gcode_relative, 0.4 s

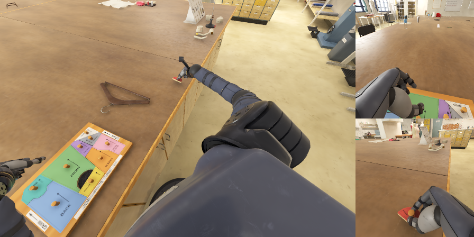R 632 -565 53, 55 30 -78, 48 -88 0, 2, tips 15 32 124, 16 56 126, 7 43 69, -10 40 61, -21 39 55. L 554 248 153, 46 -38 -80, -64 -77 0, 24, tips 15 -20 124, 15 -74 126, 7 -43 74, -10 -41 66, -22 -39 59. Base. Camera 102 -49 593, 41 -39 -82, -69 -72 0

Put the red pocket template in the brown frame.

T1 G91 G1 X-18.2 Y72.0 Z25.4 A-0.2 B0.0 C11.6 S0.0
T1 M100 (middle) 0.0 0.1 -3.6
T1 M100 (ring) 0.2 0.8 -3.5
T1 M100 (little) -0.8 1.2 -2.1
T2 G91 G1 X-11.9 Y28.4 Z14.0 A0.1 B0.2 C0.9 S24.0
